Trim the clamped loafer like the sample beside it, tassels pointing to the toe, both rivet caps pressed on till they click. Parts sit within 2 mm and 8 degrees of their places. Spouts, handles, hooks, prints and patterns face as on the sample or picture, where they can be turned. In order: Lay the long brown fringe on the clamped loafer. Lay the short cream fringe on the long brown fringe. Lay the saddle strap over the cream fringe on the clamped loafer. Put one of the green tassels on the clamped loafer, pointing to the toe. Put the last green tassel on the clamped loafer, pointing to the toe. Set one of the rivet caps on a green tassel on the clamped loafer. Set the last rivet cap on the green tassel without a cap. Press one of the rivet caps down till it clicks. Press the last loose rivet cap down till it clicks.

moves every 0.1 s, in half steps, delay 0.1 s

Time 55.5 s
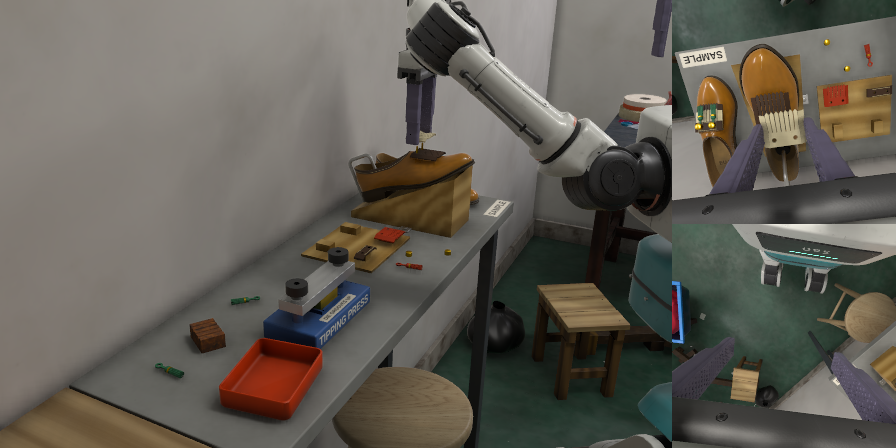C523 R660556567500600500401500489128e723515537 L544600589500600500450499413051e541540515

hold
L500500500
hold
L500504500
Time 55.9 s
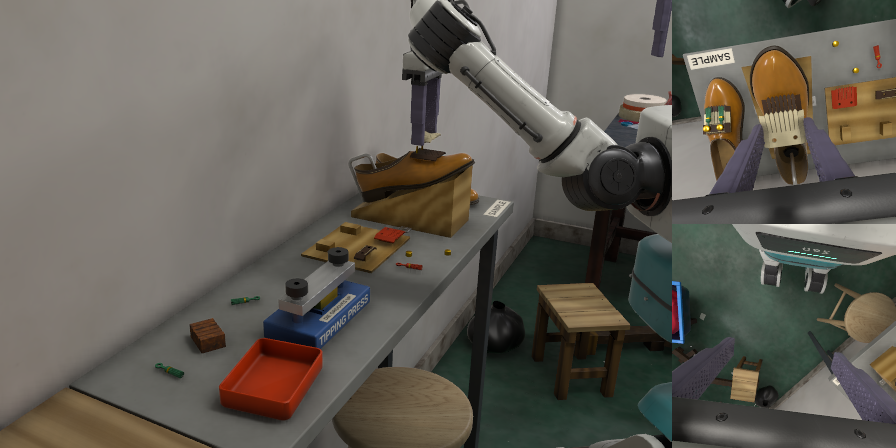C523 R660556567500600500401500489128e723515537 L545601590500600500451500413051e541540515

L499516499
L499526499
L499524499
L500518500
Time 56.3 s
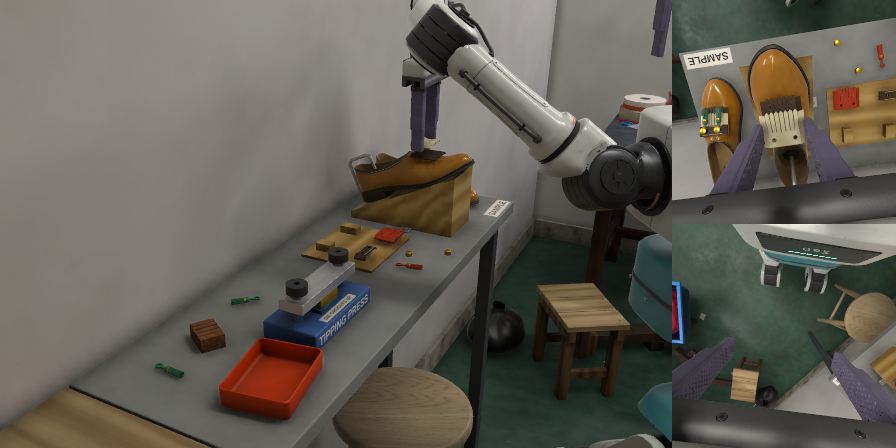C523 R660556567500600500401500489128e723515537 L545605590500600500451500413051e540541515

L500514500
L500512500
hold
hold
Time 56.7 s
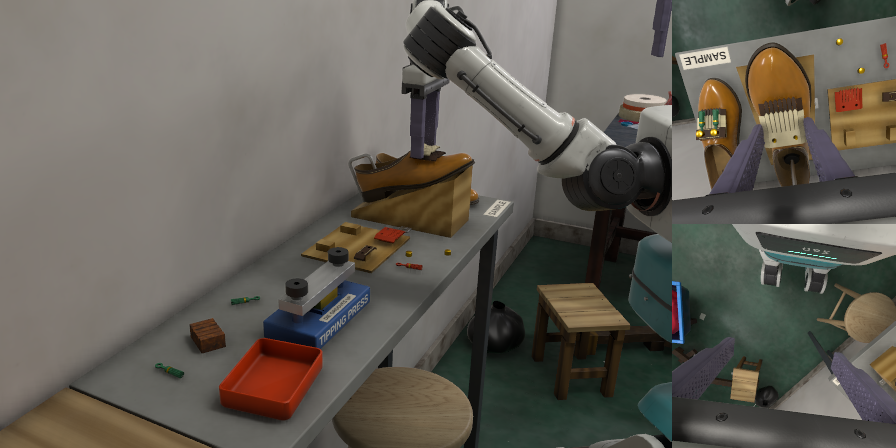C523 R660556567500600500401500489128e723515537 L545607590500600500451500413052e539542515

L500500500500500500512
hold
hold
hold
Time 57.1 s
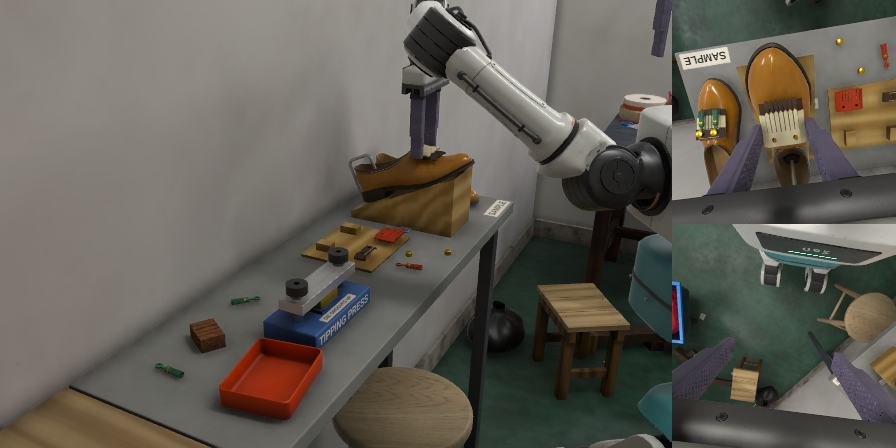C523 R660556567500600500401500489128e723515537 L545607590500600500451500413064e539542515

hold
L500492500
L500480500
L494466492500492500500
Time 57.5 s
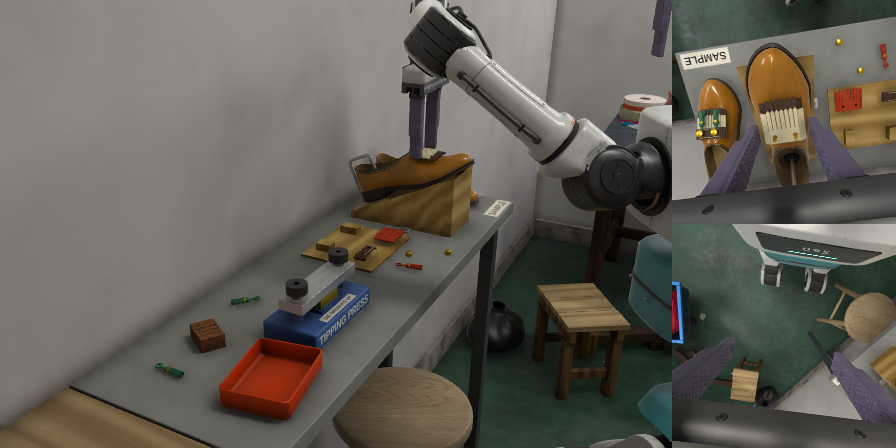C523 R660556567500600500401500489128e723515537 L545605590500600500451500413064e540541515

L486458476500482500500
L472466454500464500500
L457484429499444499500
L449508417499432499500
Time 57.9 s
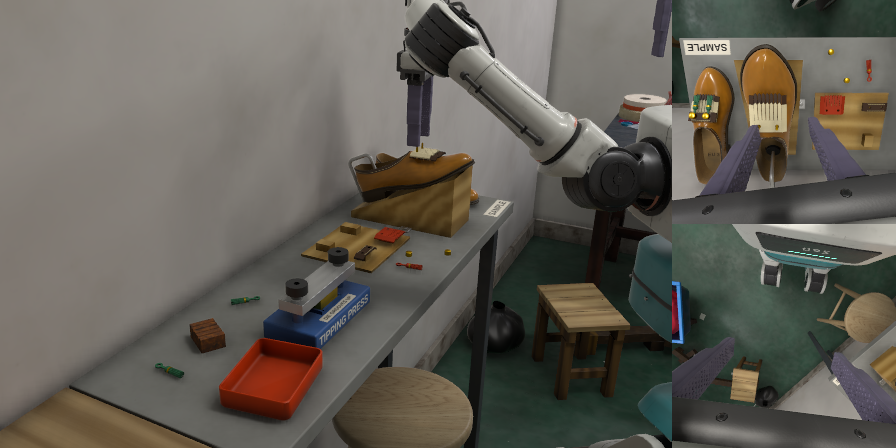C523 R660556567500600500401500489128e723515537 L539599580500600500475500403064e538541505

L449528417499428501500
L451542418499428501500
L451552421497428500500
L452556422499428499500
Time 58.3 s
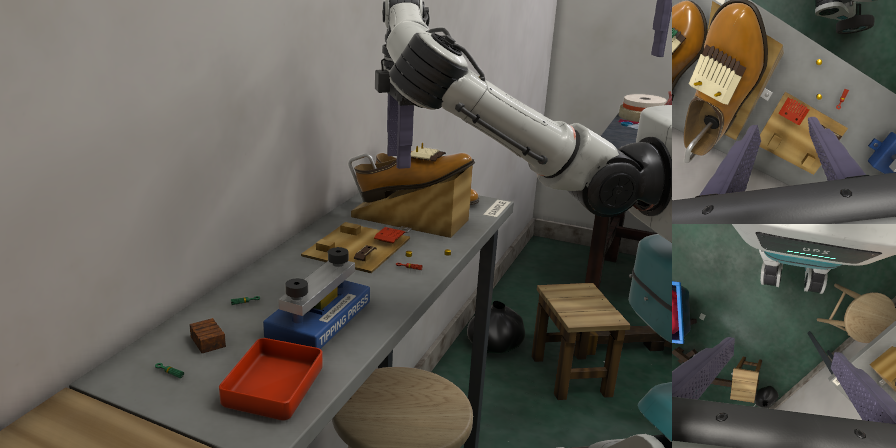C523 R660556567500600500401500489128e723515537 L528607563500600501529500404064e531551488

L454556424499430501500e495536427
L455558425499430501500e512510432
L457560426497428500500
L465562440497438500500
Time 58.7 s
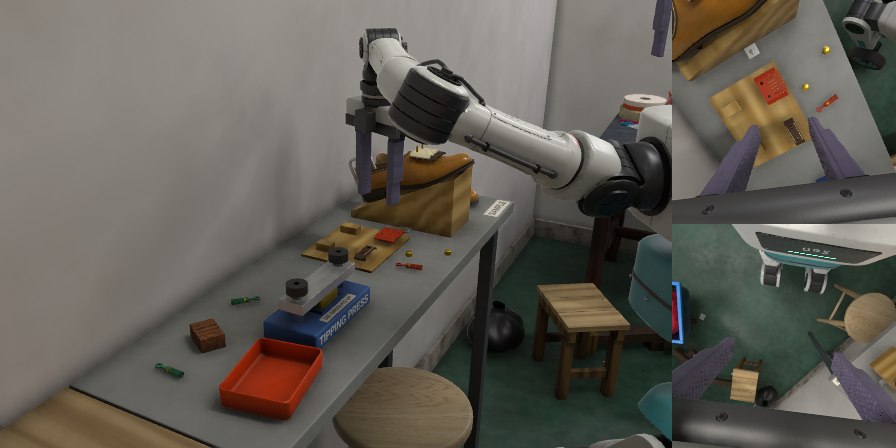C523 R660556567500600500401500489128e723515537 L518620547501600501574500433064e532555473

L476560461497456500500
L487544479499474501500
hold
L501502499
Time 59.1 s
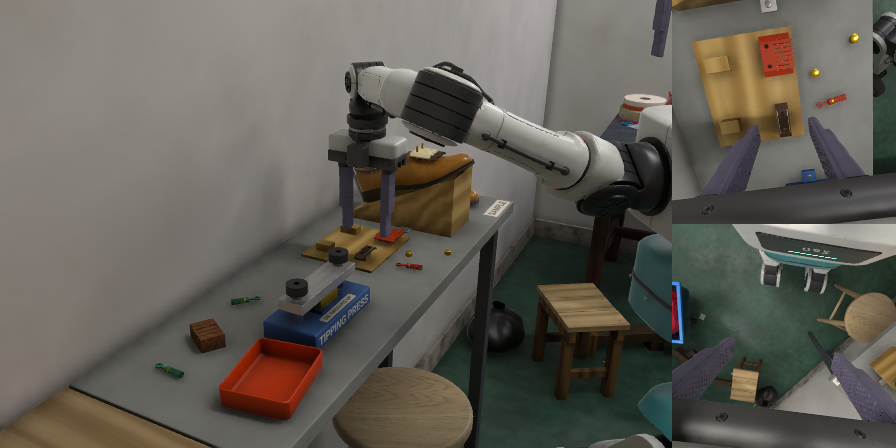C523 R660556567500600500401500489128e723515537 L515629541500600500588500452064e534554469

hold
L500500500500500500467
L499512499
L499532499
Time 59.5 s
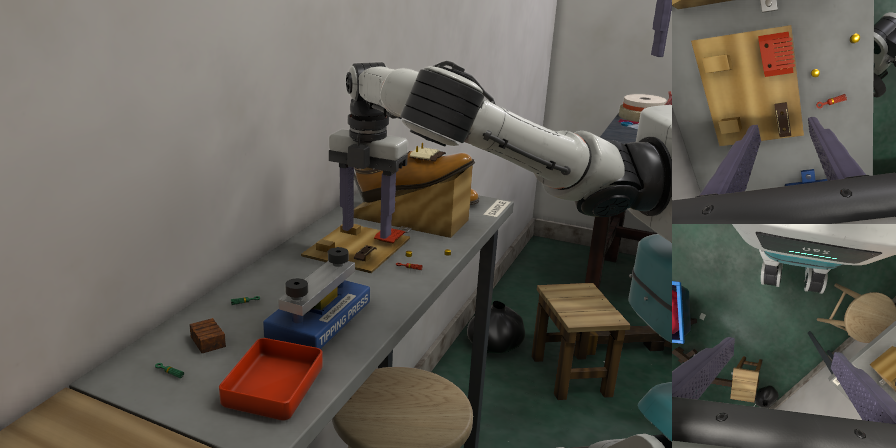C523 R660556567500600500401500489128e723515537 L515630541500600500588500452053e534554469

L499542501500502500500
L499540501
L500530500
L500520500
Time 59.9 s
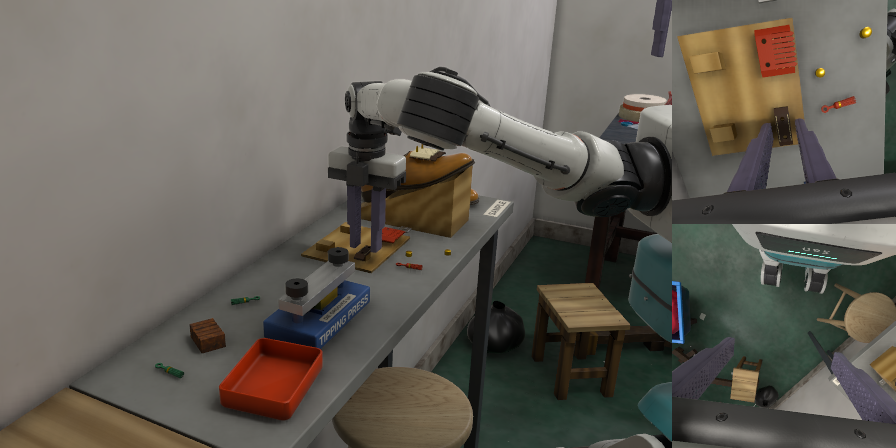C523 R660556567500600500401500489128e723515537 L514638541500600500587500451031e533556470

L500512500
hold
hold
L500500500500500500487
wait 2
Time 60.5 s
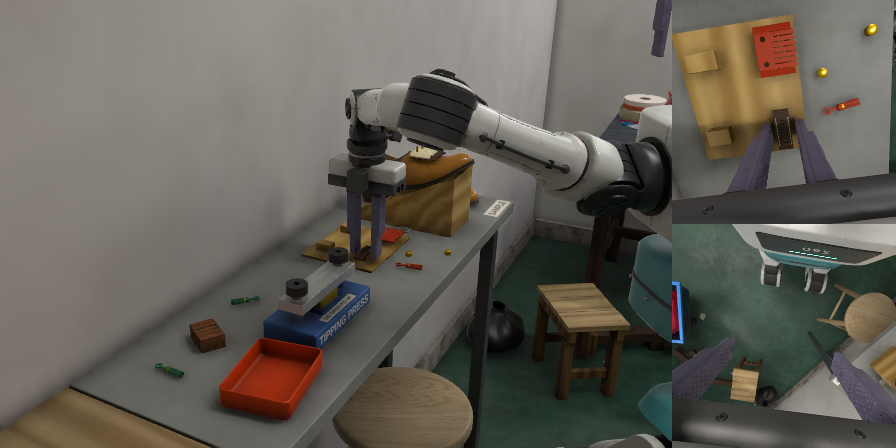C523 R660556567500600500401500489128e723515537 L514639541500600500587500451031e533556470

hold
hold
L503488500
L503472500
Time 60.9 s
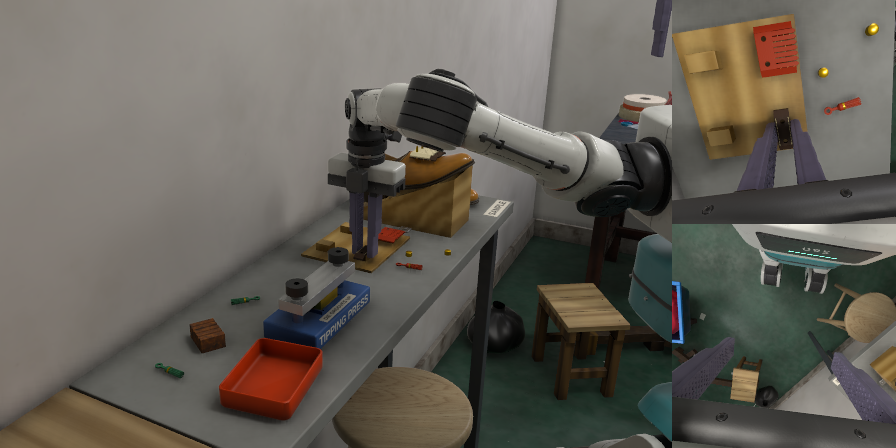C523 R660556567500600500401500489128e723515537 L514639541500600500587500451019e533556470

L509452511
L517440529
L527438547
L535438560
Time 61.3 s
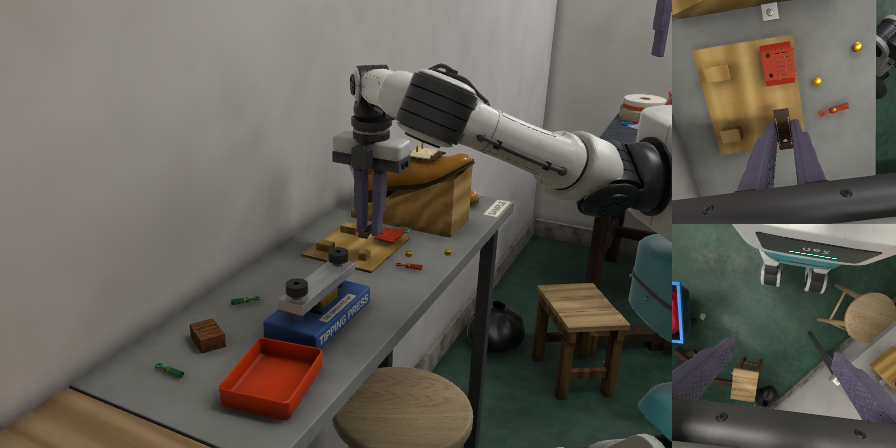C523 R660556567500600500401500489128e723515537 L518627547500600500587500451019e532556473

L538440565
L538442568e491486565
L538442571e507462569
L541440571
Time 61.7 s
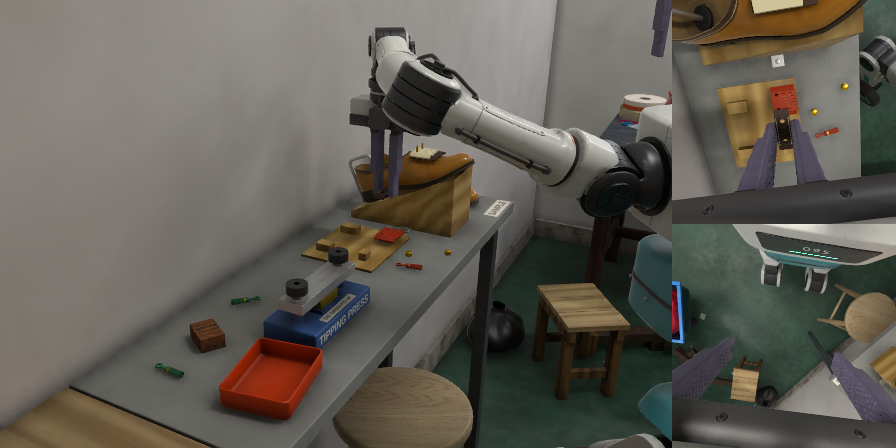C523 R660556567500600500401500489128e723515537 L526614562500600499587500451019e530552487

L541440571
L539442569
L536454564
L530470553
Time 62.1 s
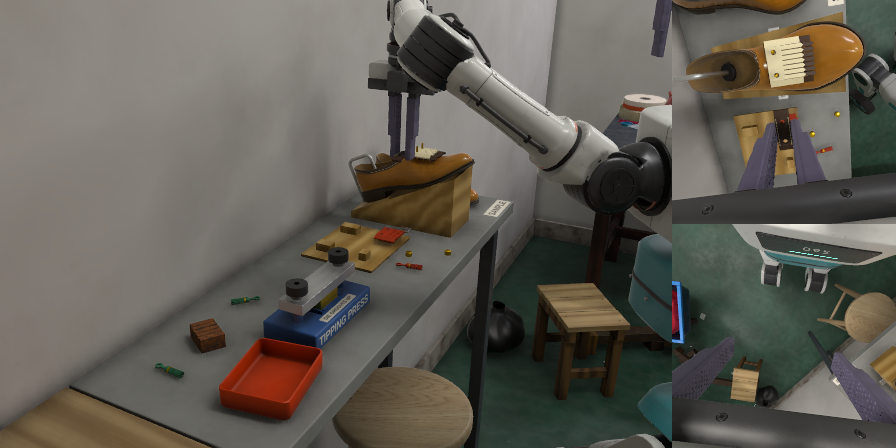C523 R660556567500600500401500489128e723515537 L535602576500600499587500451019e538540502

L518486533
L506494514
hold
hold
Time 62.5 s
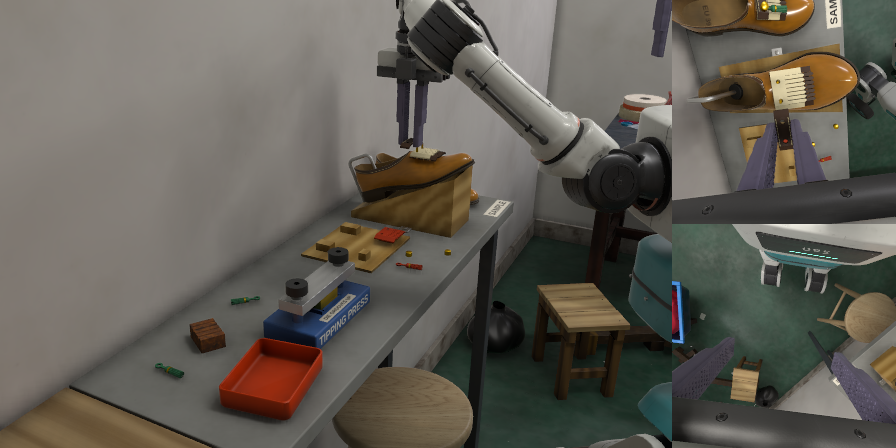C523 R660556567500600500401500489128e723515537 L537600581500600500587500451019e540538506

L503502503
L513504521
L524506542
L526512549
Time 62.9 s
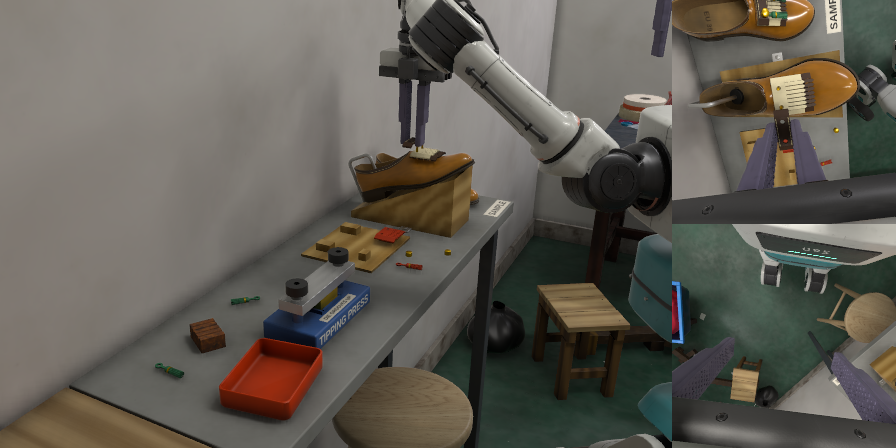C523 R660556567500600500401500489128e723515537 L540601585500600500587500451019e542537510

L523516543
L514518524
L506516508
L500516500
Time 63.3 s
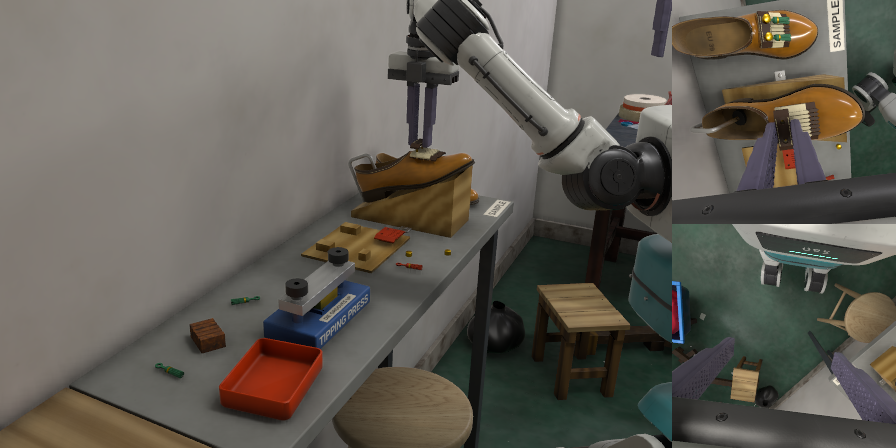C523 R660556567500600500401500489128e723515537 L543604591500600500587500451019e544537516

L499516499
hold
L500504500
hold
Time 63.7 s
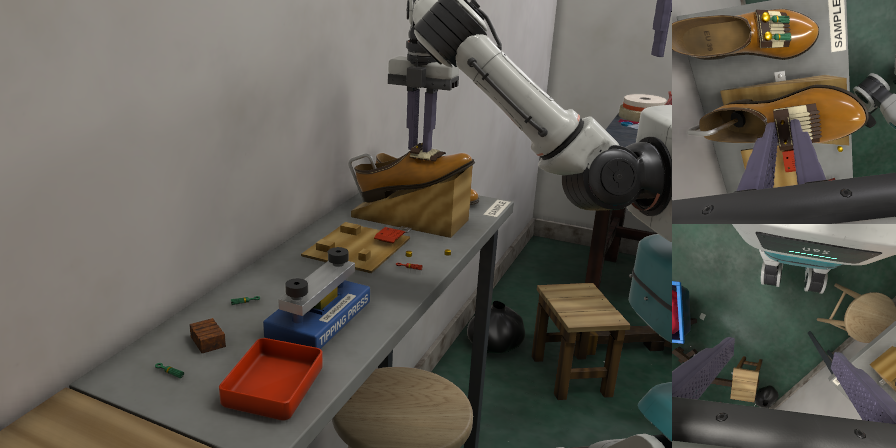C523 R660556567500600500401500489128e723515537 L543606591500600500587500451019e543537516

hold
L500500500
hold
hold
hold
L500500500500500500508
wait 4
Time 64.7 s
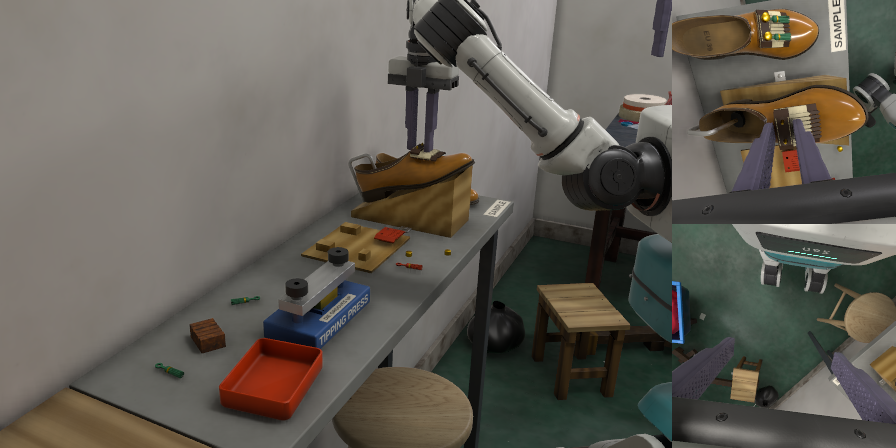C523 R660556567500600500401500489128e723515537 L543606591500600500587500451027e543537516

hold
L500496500
L500486500
L493476493500502500500
L479474475499506501500
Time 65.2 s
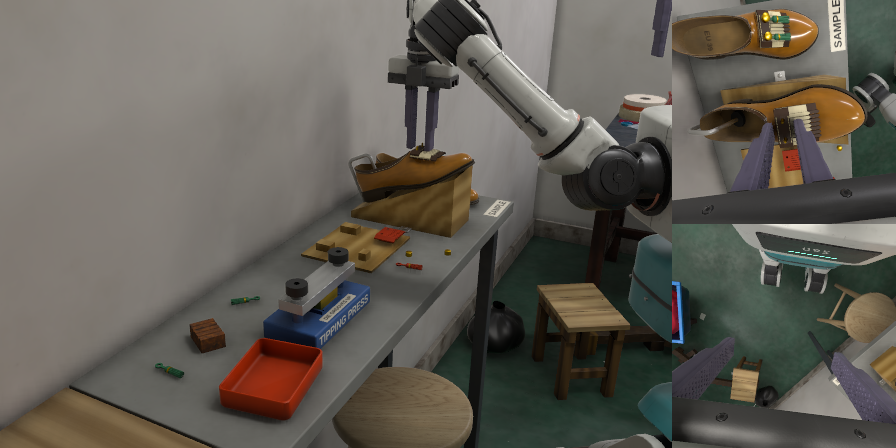C523 R660556567500600500401500489128e723515537 L543604591500600500587500451027e544537515

L460484455497508500500
L443504435496514502500
L432520423494518503500
L429526417493520504500
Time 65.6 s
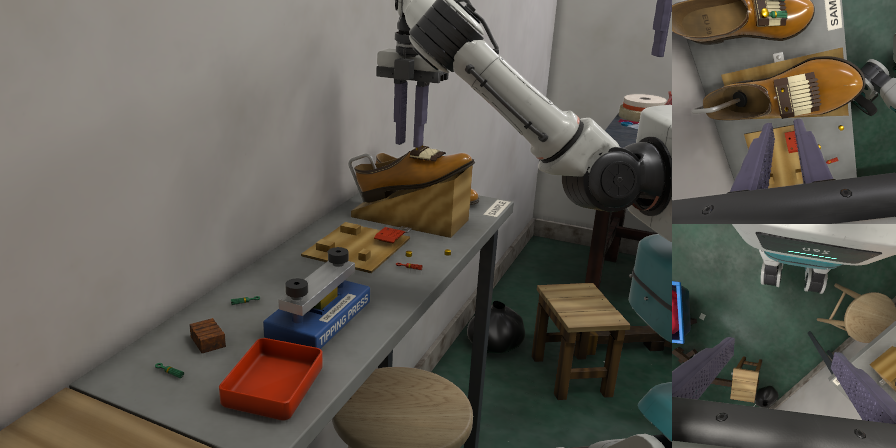C523 R660556567500600500401500489128e723515537 L533602580499600498583500444027e537541504

L428526416493520504500
L428526419493520504500
L428528419493520507500
L428528419493520507500e488532440
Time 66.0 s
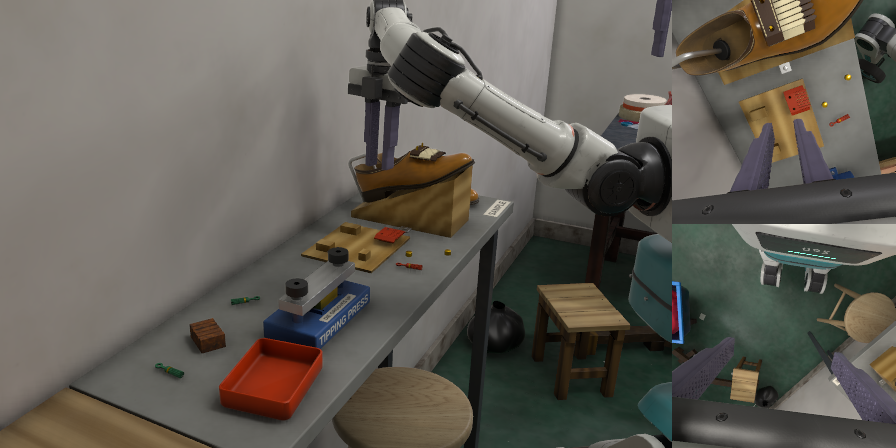C523 R660556567500600500401500489128e723515537 L518608562495600495573500432027e530552490

L429526417493520507500e499518439
L428524416493520507500e504516440
L427528418495520506500e508514445
L425528416495518506500
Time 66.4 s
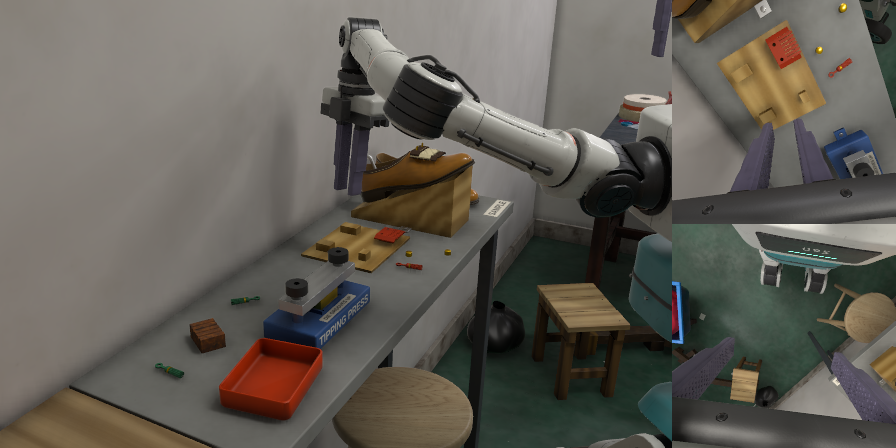C523 R660556567500600500401500489128e723515537 L502614545490599493561500421027e530557477

L425524416493518507500
L427524418493520507500
L428526419496520507500
L428526419496518507500
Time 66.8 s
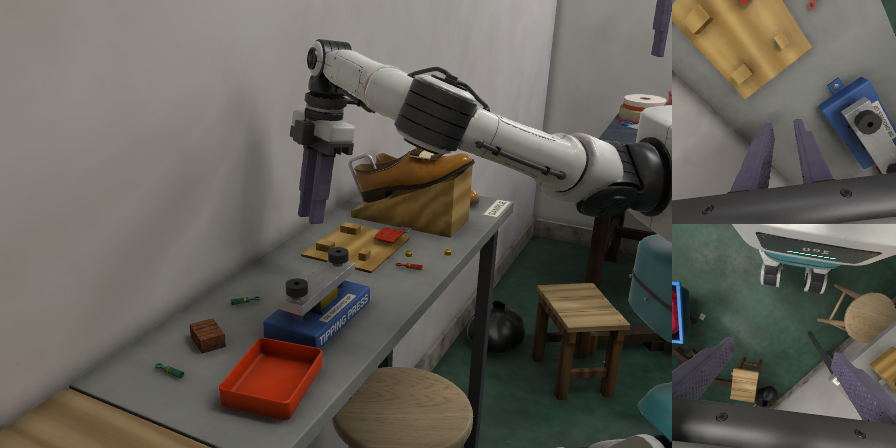C523 R660556567500600500401500489128e723515537 L486620527485598491549500413027e534557466

L428526419496518507500
L428530422496520507500
L435538431496518507500
L452546452497514506500
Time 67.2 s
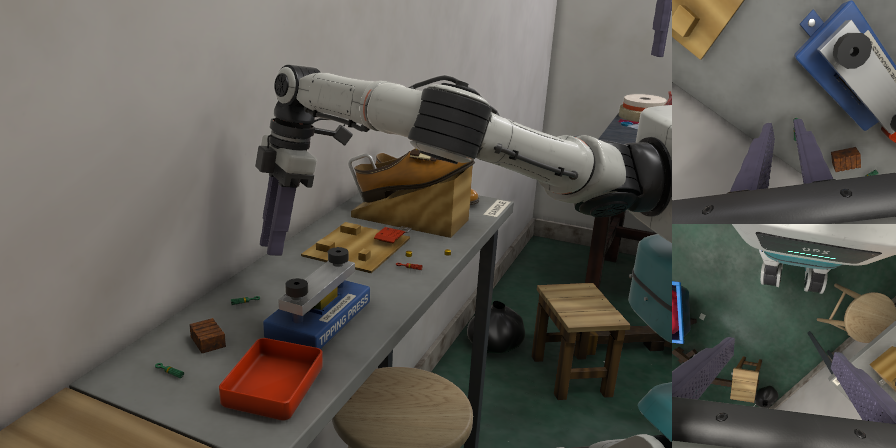C523 R660556567500600500401500489128e723515537 L470626509479597492536500407027e536559460

L469542471499510504500
L487522488
hold
L501500501
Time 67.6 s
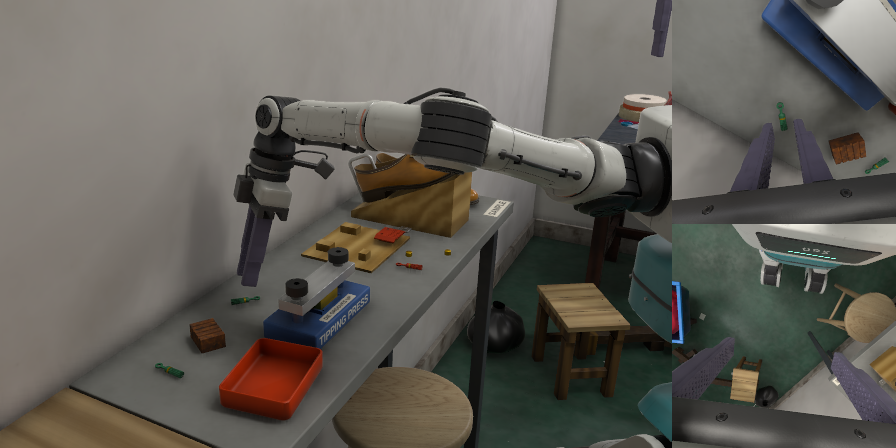C523 R660556567500600500401500489128e723515537 L465633504476597492530500405027e536561459

hold
L497508500499500501493
L492524500
L489536500
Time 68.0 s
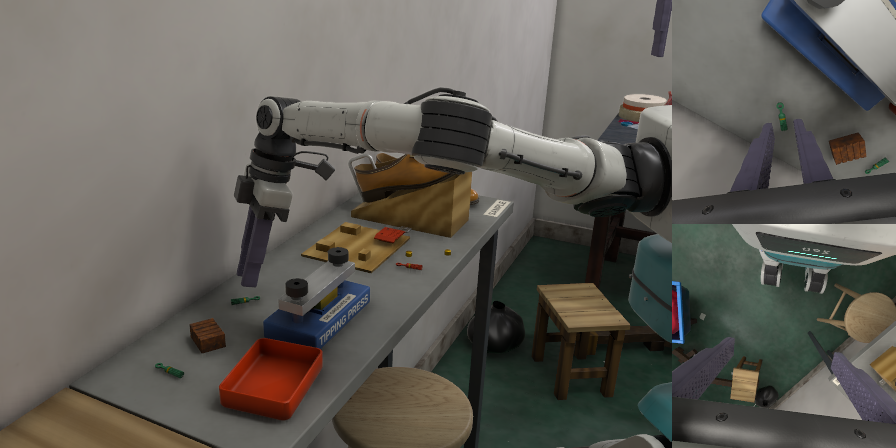C523 R660556567500600500401500489128e723515537 L464635504476597492530500405027e536561460

L489536498
L491530497501500501500
L494522497
L497514500
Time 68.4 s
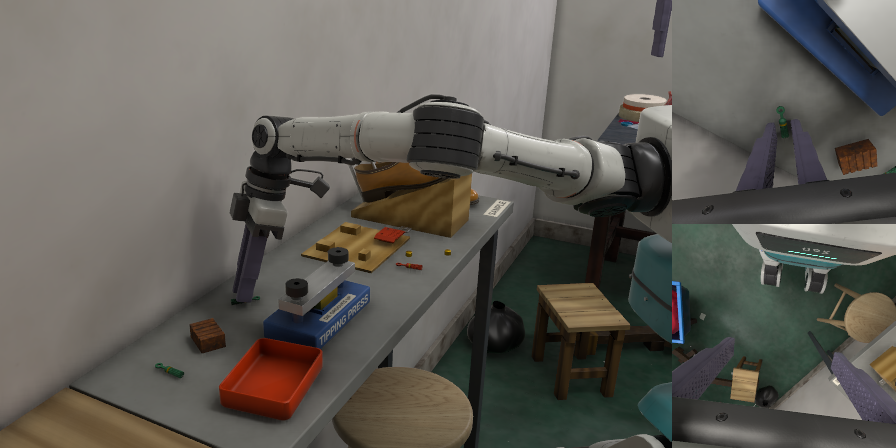C523 R660556567500600500401500489128e723515537 L462642504475597492530500405020e534563460

hold
hold
hold
L500502500500500500488
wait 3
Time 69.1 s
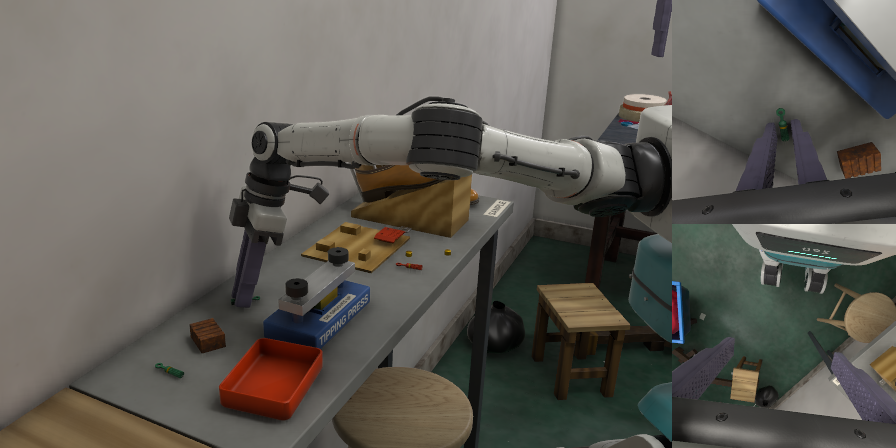C523 R660556567500600500401500489128e723515537 L462643504475597492530500405020e534563461

hold
hold
L500496500
L501478501500498500500
L507456504500490500500
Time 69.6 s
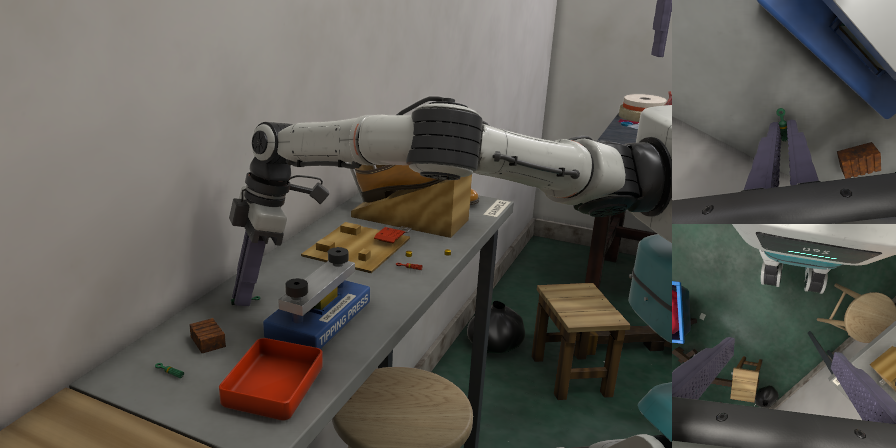C523 R660556567500600500401500489128e723515537 L462642504475597492531500405010e535562461

L520436513500472500500
L535428527500456500500e498482517
L551434545500448500500
L561446557500448500500
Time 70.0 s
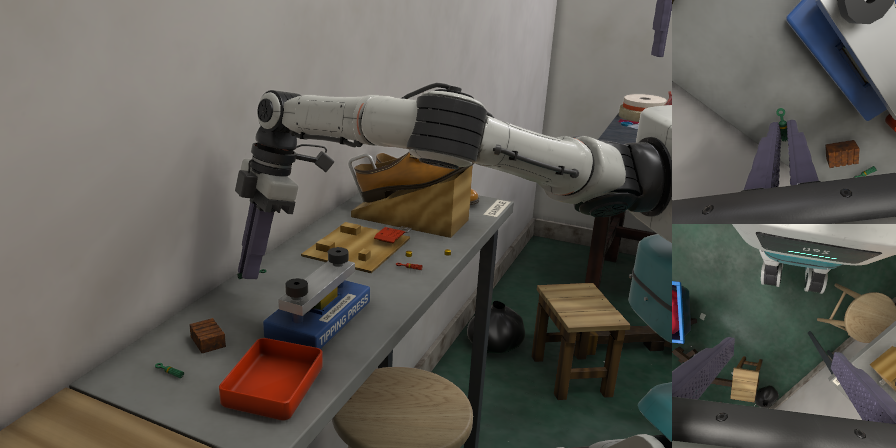C523 R660556567500600500401500489128e723515537 L468628508478597487553500415010e534558464

L569458564500448500500
L572462567501446499500
L572464567501444499500e486488553
L570466568501446499500e496470560
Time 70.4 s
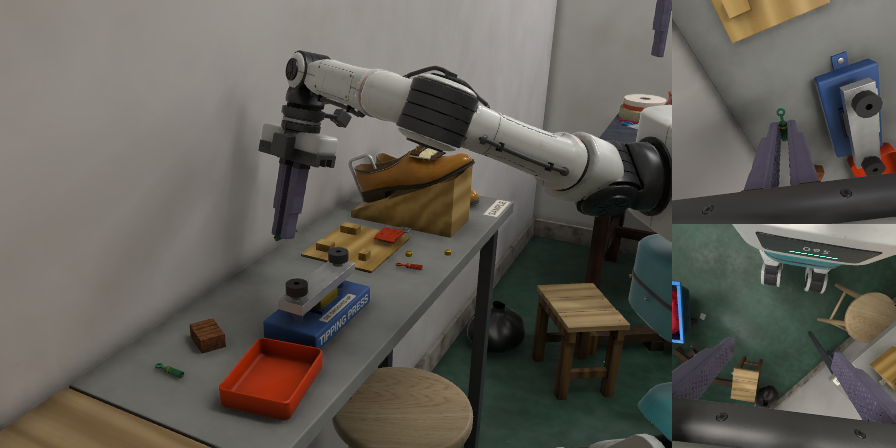C523 R660556567500600500401500489128e723515537 L483618522485597479582500442010e532555474

L570464568501446499500e509448566
L572462570501446499500e514448567
L572464573501446499500e513460565
L570464571503446500500
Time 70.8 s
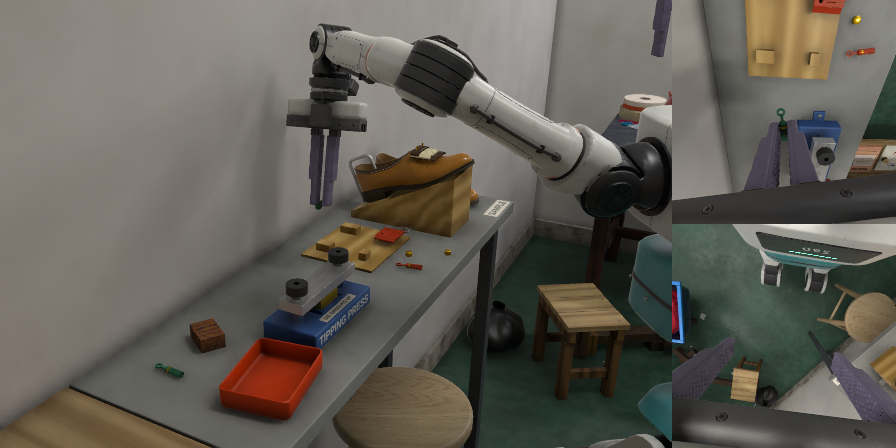C523 R660556567500600500401500489128e723515537 L499611537495596474598500479010e534545488

L570464571501446501500
L572462573501446501500
L572462573501446499500
L572464573501446499500
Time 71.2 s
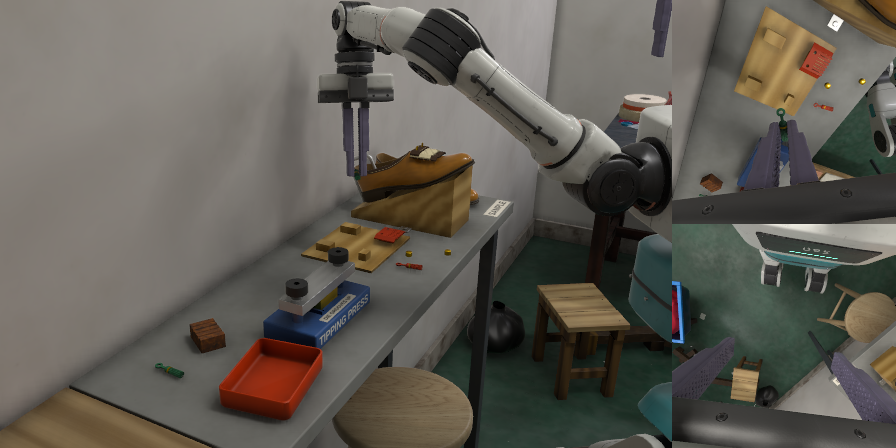C523 R660556567500600500401500489128e723515537 L515603553504596474598501520010e540538502

L570470574503446500500e526480552
L572474575503446500500e526484549
L573482577503446500500e518494545
L573492577501446499500e511502543
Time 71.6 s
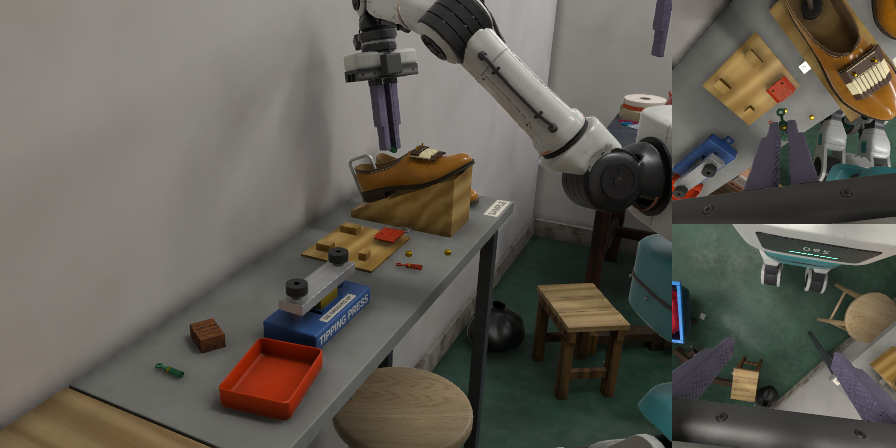C523 R660556567500600500401500489128e723515537 L530596569514597478582501557010e545534514

L573500577501446499500e504510539
L569504573500450500500e498516534
L557506559500462500500e500514530
L538504541503476500500e501510520
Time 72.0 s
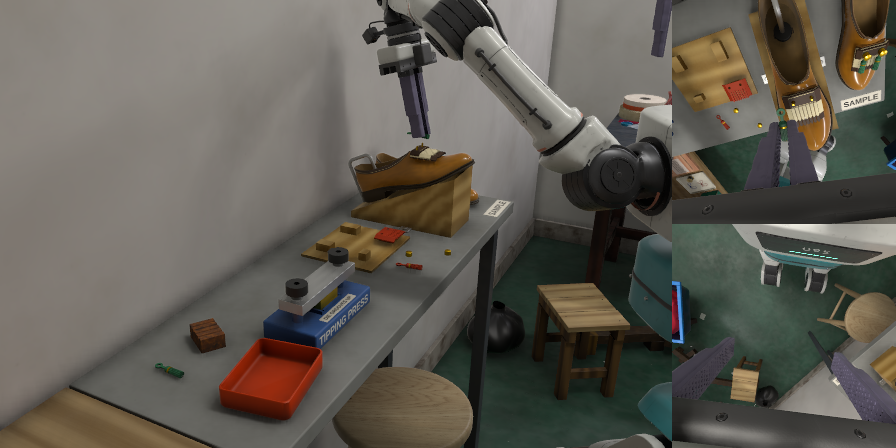C523 R660556567500600500401500489128e723515537 L546596585521597485555501583010e546537522

L519502521e500506508
Le499502501
hold
hold
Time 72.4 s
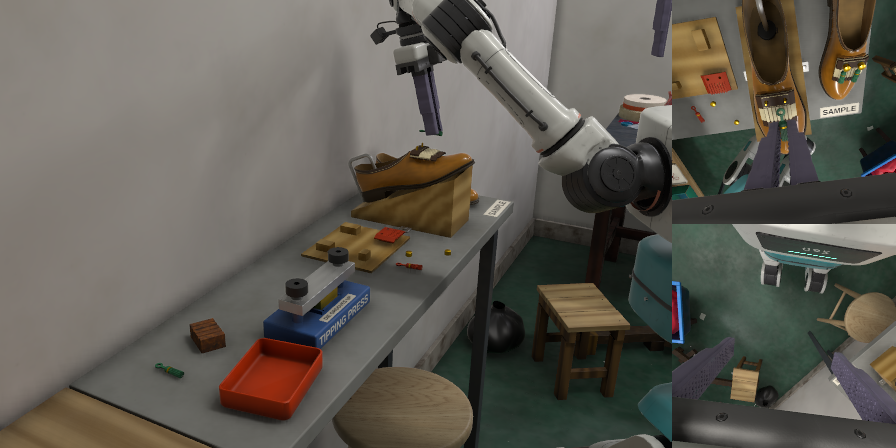C523 R660556567500600500401500489128e723515537 L550597589522597487549500587010e547537523

hold
L503516506
L505532510
L503532508499500499500
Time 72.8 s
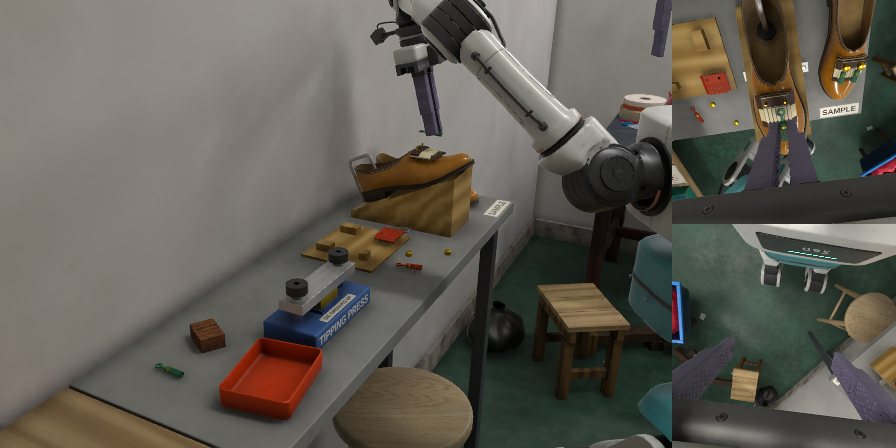C523 R660556567500600500401500489128e723515537 L550599590522597488550500587010e546538524

L503524503
L500518500
L499512499
L500506500
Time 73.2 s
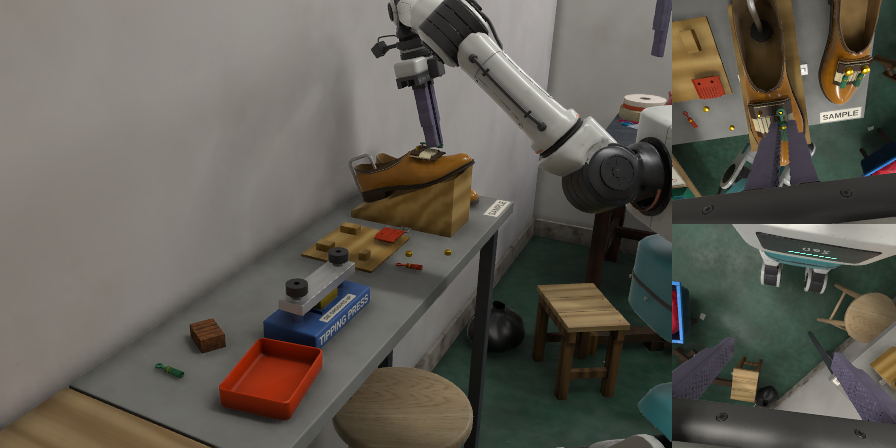C523 R660556567500600500401500489128e723515537 L551604590523597487550500587010e545539524

hold
L500500500
hold
L500500500500500500510
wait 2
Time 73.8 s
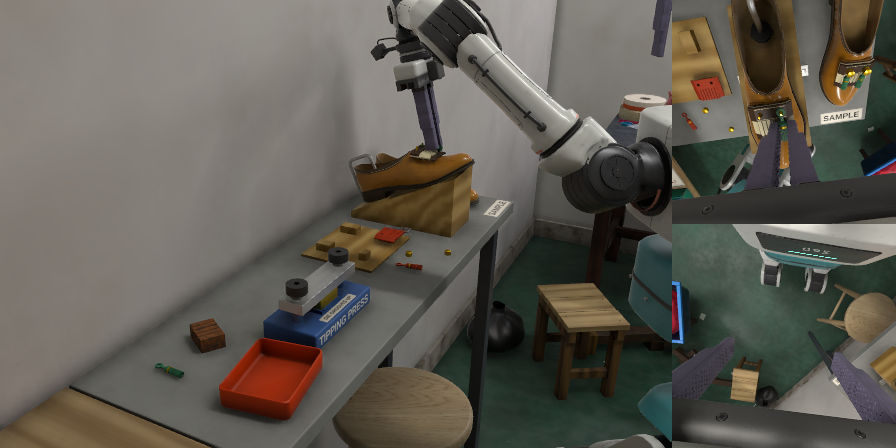C523 R660556567500600500401500489128e723515537 L551605590523597487549500587010e545539524

hold
L500498500
L500486500
L497474497
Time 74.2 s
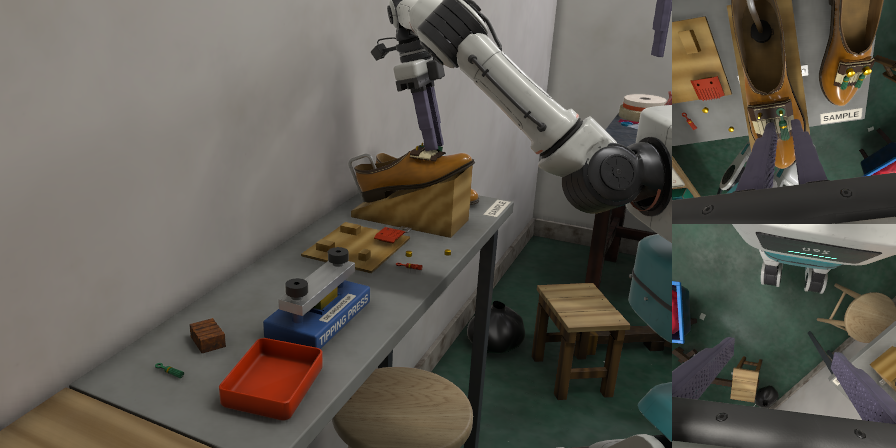C523 R660556567500600500401500489128e723515537 L551604590523597487549500587020e546539524

L488470483501500501500
L475472463502500504500
L457486438503500506500
L444500420504500507500
